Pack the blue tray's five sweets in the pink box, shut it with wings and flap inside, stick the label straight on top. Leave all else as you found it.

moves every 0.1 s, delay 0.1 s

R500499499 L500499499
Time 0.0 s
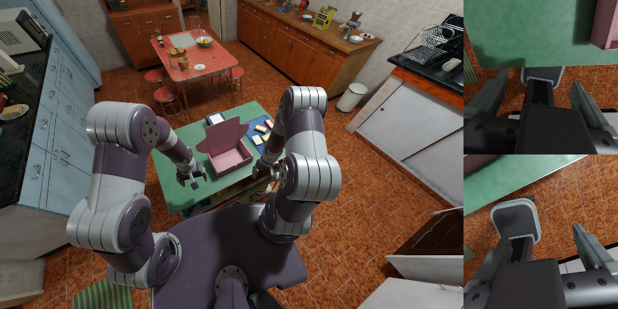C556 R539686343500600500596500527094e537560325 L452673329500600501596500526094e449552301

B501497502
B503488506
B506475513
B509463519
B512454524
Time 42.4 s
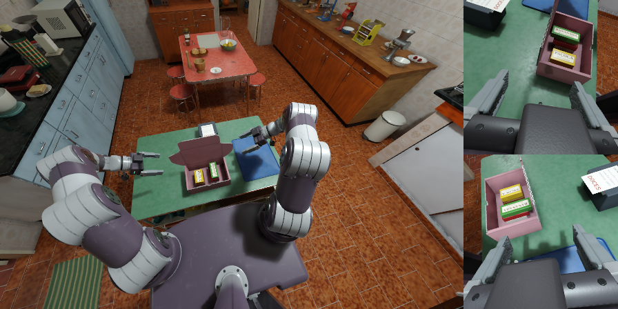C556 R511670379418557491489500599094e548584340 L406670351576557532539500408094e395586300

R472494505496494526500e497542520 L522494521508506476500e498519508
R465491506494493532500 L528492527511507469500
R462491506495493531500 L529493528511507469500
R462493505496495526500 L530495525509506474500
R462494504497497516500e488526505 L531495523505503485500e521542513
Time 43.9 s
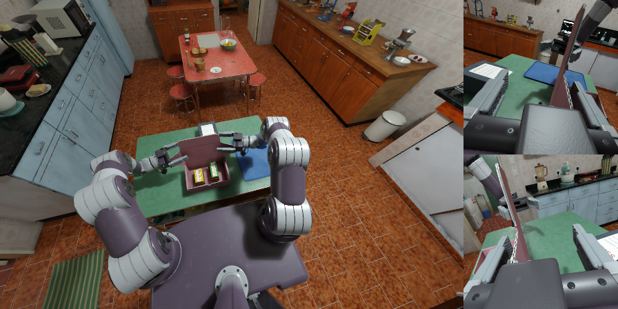C556 R478665379400500501501499600094e536603347 L435665369587499548548500413094e403606311

R482500476 L527499488
R478500479 L528499493
R477500484 L526499497
R482500486502499501500 L522500496502501501500
R488499485505498501486 L518500492504502501486
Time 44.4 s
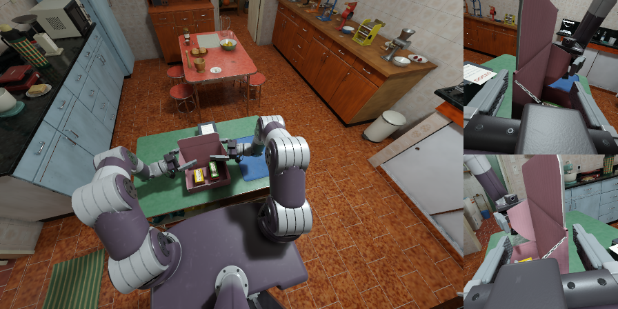C556 R469665368400500502502500600094e529600345 L447665364587500549549500413094e409602312

R495500485509498503500 L512500489509501502500
R500502485514499504486 L507501487514500503486
R503505482519500505500 L505504483519500505500
R505507478523499506500 L506507479523500506500
R504511476524496505500 L506509478525500506500
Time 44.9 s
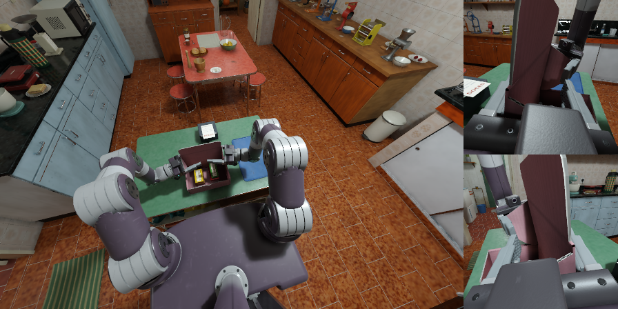C556 R467667360400495499501478598066e527603343 L453666357588495547547521414067e412604311

R503514475525493503500 L505511479524501506500
R504516477523491501500 L504513480521503506500
R506516480519491499500 L502513481517504506500
R507512487513493498500 L499511485511505506500
R508507493508495498514 L497508489506505505500
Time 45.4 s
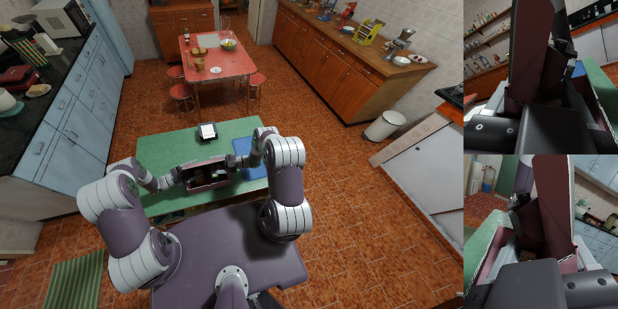C556 R469674348402493484491440579066e528611341 L456673347591488539538559429067e411614309

R512504498504497498500 L497504494502503503500
R514503501
R511501502500499499500
R505500500500499499485
R502499499500500500500
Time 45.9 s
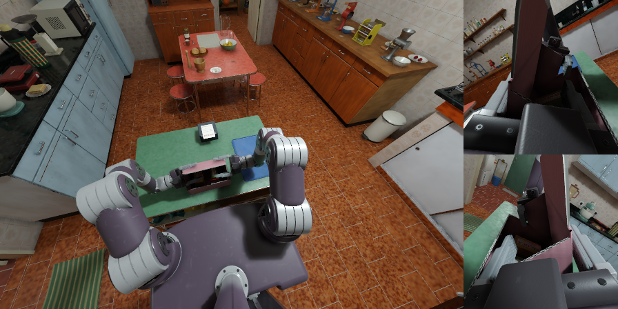C556 R475677347402498478485434574080e532612342 L454675344594491534531565431067e409615308

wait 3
R500499499500500500494
hold
hold
L500499498501500500515
L497499497
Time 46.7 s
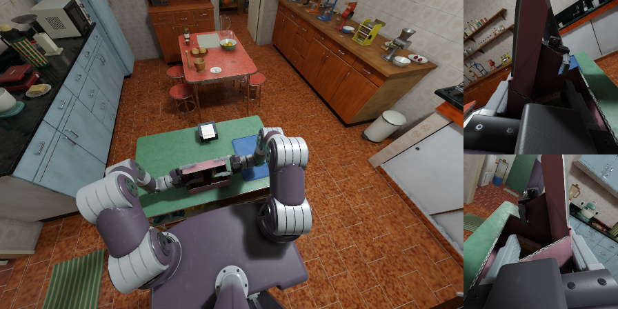C556 R476677347403498478485434574069e533612342 L454675344594491534532565431067e409615308

L487500494
L475502491
L461503485
L452502482499499501500
L453491486492497507500
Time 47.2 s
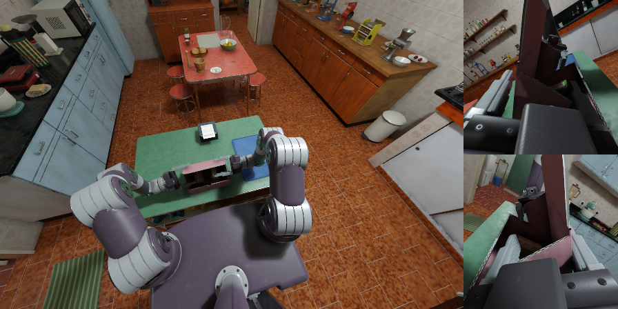C556 R476677347403498478485434574069e533612342 L444676340594491534532565431082e402617304

L462477493483495515478
L482463504475493522500
L500453511470492526500
L512450514469491527500
L517453513471491526500
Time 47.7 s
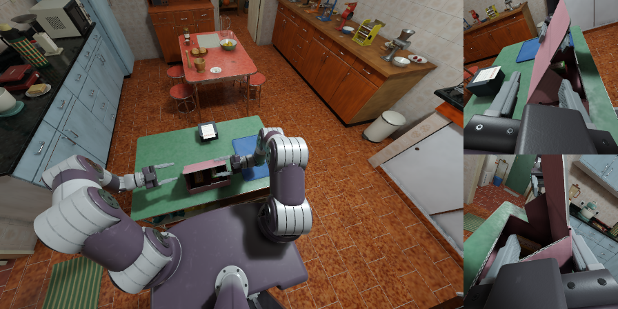C556 R476677348403498478484435574069e533612342 L429663340586531541524546415060e401583294

L527463513478493520500
L538476512486496513500
L549489511493498507500
L555498509
L551505502
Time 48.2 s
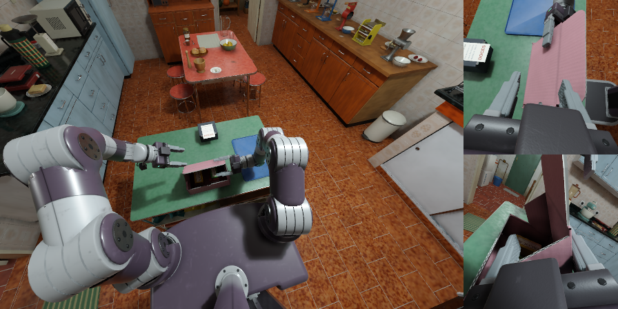C556 R475677348403498478485435574069e532612342 L446647347565569532524521405060e426554288

L541510495
L528516488
L516521483
L508526485
L505531490
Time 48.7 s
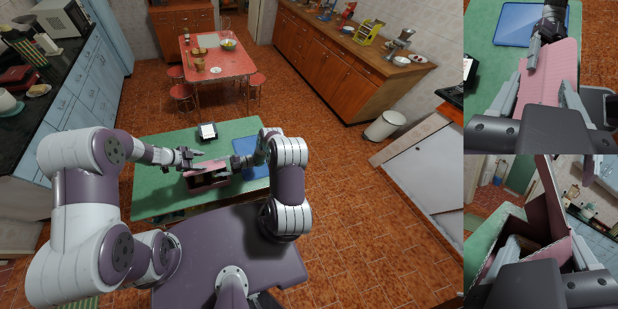C556 R476677348403498478485434573069e533612342 L464653344565569532524522405059e435556289

L501532499499500500500
L499531507
L496525513
L496517514501500500482
L498510506502500501500
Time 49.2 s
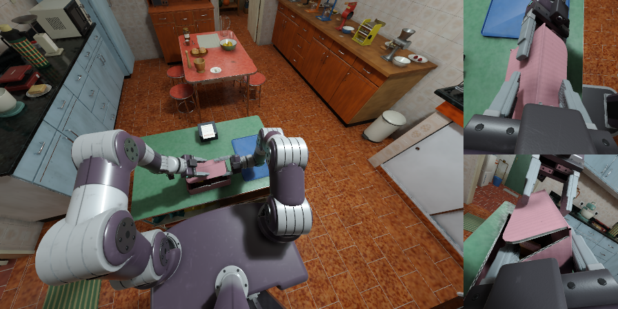C556 R475677348403498478485434574069e532612342 L465669345566569531524520405060e433567298

L500505498503500501500
hold
hold
L500502497
hold
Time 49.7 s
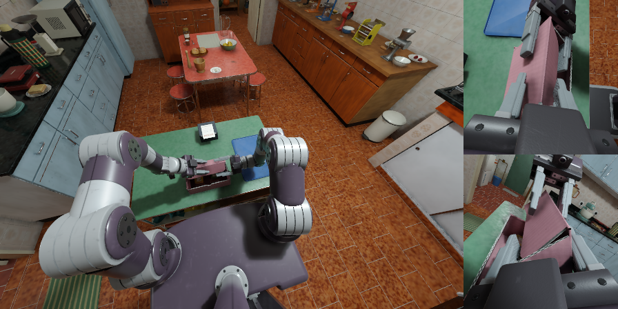C556 R476677348402498478485434574069e532612342 L464671347565568533524523406043e432569299

hold
hold
R501499500500500500514
R504499500
R514500502
R527500506 L500501498500500501500
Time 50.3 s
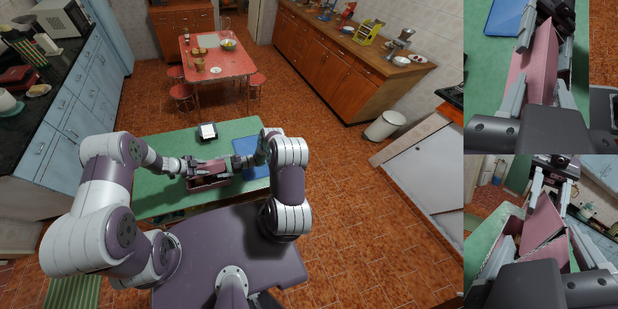C556 R477677348402497478485434574083e533612342 L465671347565568533524523406044e433569299

R539501513502501499500 L500502497502500501500
R544504522505504499500 L501504496504500501500
R528509537513510498500 L502507493507500502500e500503504
R505513552521517496460 L502511491511500503500e501505504
R485517561526522495460 L502515490515500504500
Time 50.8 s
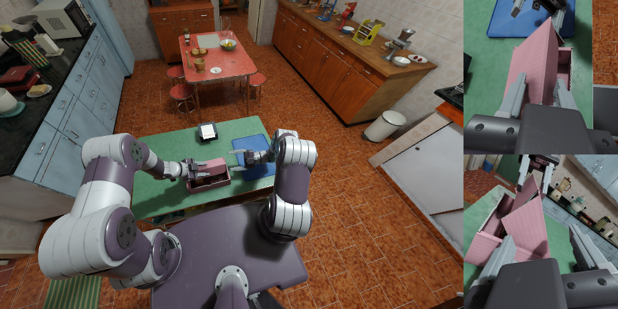C556 R494681362401502489491425565083e546616343 L465674345564567539523532408043e432571299

R474518563528524495463 L502517489517500504500
R469515560528524495500 L501516490517500504500
R468514556527523495500 L501515491515500504500
R468513551524522495500 L501513493512500504500
R470511544522520496500 L500510495510500503500
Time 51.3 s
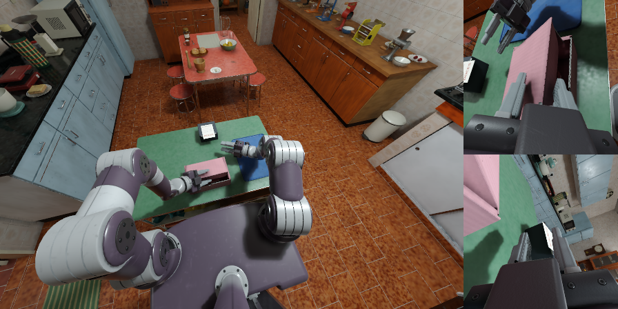C556 R480690394405505531502402522035e536624343 L466682341559557557520559421043e434580296

R476507532517516497500 L500506496e499509506
R484505520511511498500
R492502510505506498500
hold
L499500498500499501500
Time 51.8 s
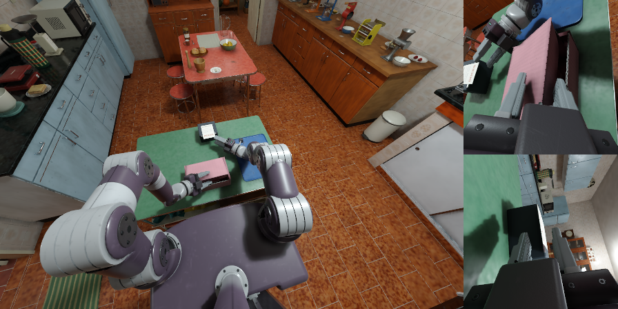C556 R471693407413500549500400500035e526634341 L466684340558554561519564426043e434585297

hold
L499499499500500500500
hold
hold
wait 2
R495499501e500501501 L500501496486500497500e497490511
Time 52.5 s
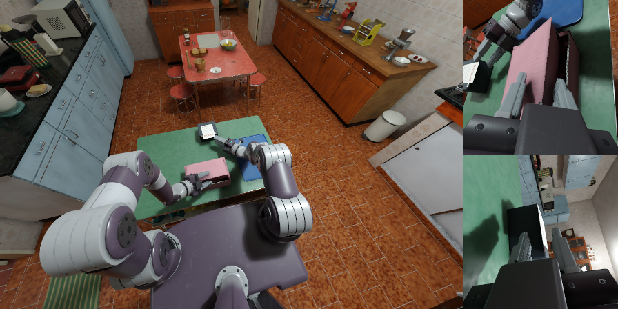C556 R471693407413500550500400500035e525634341 L466684340558554561519564426043e434585297

R491499504 L502502492472500493503
R486500506 L502503491466500491500
R483501508 L502503492466500492506
R484499507 L501504492470500494500
R489498504501500501466 L501506492476500495509
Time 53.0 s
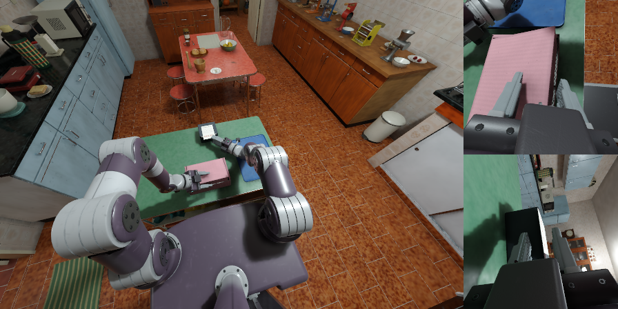C556 R465695410413500550500400500035e522638342 L467686337565568533524523406054e432579305

R495498501 L501509494486500497500
R499499499500500500500 L502511496495501499503
L502510497
L501506499
L500503499
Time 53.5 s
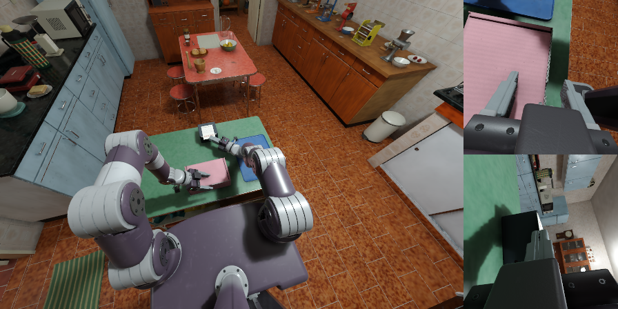C556 R462695411413499550500400499000e521639342 L467691335569571517524500403066e430582312

hold
R500500499
hold
R500499499
R500493498 L501499499
R501483497 L501495499
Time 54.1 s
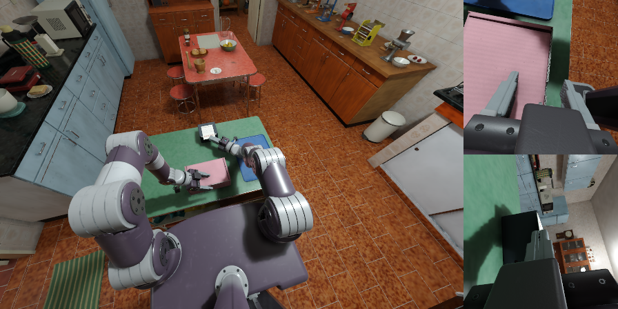C556 R462694411413500550500400499000e521639342 L467691335569570518524501403066e430583312

R502469493 L500489499
R502459488 L500485498
R502462475499500500500 L496485502
R502471462 L490488507500500500460
R503484449498499499500 L482491512500500500460
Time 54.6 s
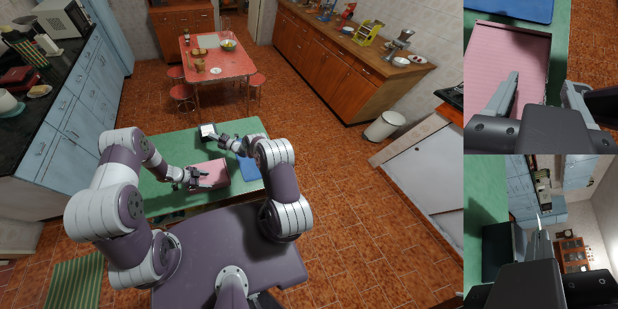C556 R463678403414501551500400501000e520620342 L466685336568571517524500403066e430578310

R502494439497499499500 L477494517500500501460
R502498434497499500500e498483473 L474496519e492500502
R502499433498499500500 L473497520500500501460
R503499433498499500500 L473497519500499501486
R503500434497499499500 L475497519500499502500
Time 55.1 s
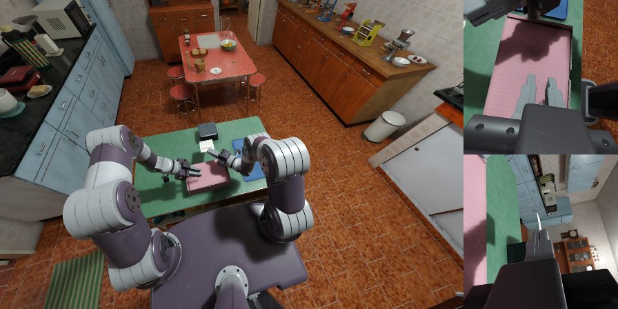C556 R465676371414505551498400506000e519606329 L453683346568572517524500403012e423577311

R503501438495499499500 L481497514
R504503444494498499500 L488498509500500501500
R505506458493499499500 L494499504
R505507473493499499500 L499499501
R503505487
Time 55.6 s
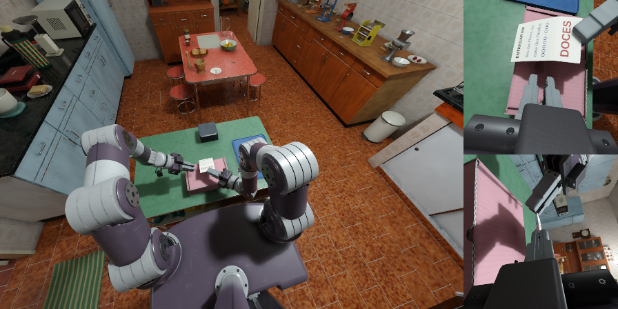C556 R467678343414513549495402518000e515601320 L445682352567573517524500403012e419579313

hold
hold
R501499499500500500500
hold
R500500499499500500500 L501499499
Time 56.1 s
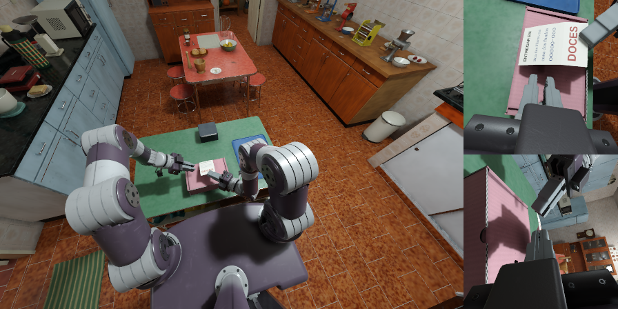C556 R467679341414514548495402520000e515602319 L445682352566573517524500403012e419579312

R500504497498500500500 L506500502
R501509495496500499500e496505505 L513502505
R501515493494499498500e495508510 L521504508
R500519492492499498500e494510510 L526506510500499500500e509504505
R501517492493499498500 L527507511
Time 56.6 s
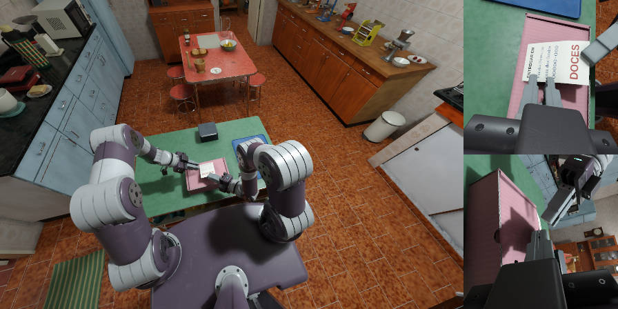C556 R467683339413519546493404527000e513603321 L452683355566573517524500403012e422579314

R501512494495499498500e496506506 L526508509e510505507
R500506496 L519510506
L512512503
L506510501
R500499499500500500514 L502507499
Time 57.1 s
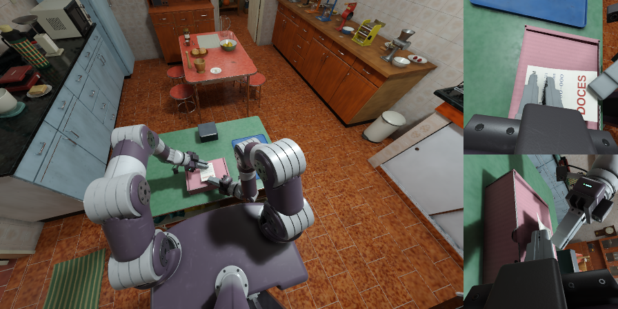C556 R467688337414524544491406533000e511607324 L462689359566573517525500403012e429584319

R501497499
R502496498e499497504 L500502499500499501500
R507496496e503498508
R513495496e512499509 Le500501500
R522494497
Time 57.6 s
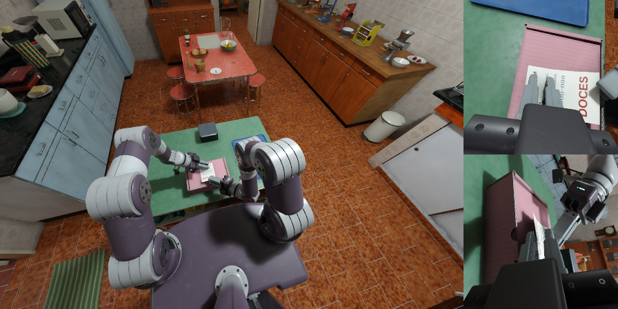C556 R469688337414524544491406533014e512607326 L462691359566573518526500403012e430587320

R530492498500498501500 L500500499
R533489506499495502500 L501495498
R535486515499492503500 L501489496500500500516
R536484522499490503500 L503486488
R536484525499490503500 L505487479
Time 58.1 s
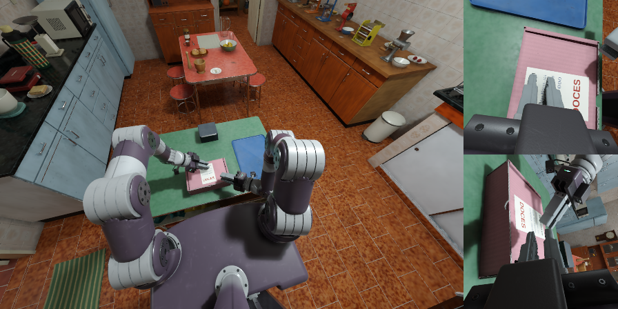C556 R485682340410521537492406534014e536603331 L463688358566573518526500403027e430585318

R536484525499490504500 L507493472
R534485524499490503540 L507501470
R525489519500492502540 L505509479
R516493513500495502540 L502513490
R507496506500498501540 L500512497
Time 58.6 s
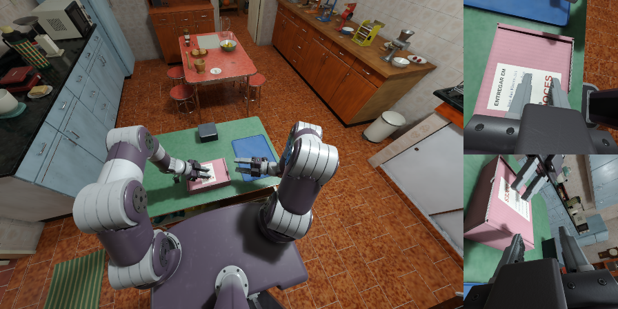C556 R502675352404517521491406533067e555597333 L466689346566573518526500403028e431580314

L499509498
hold
hold
hold
hold
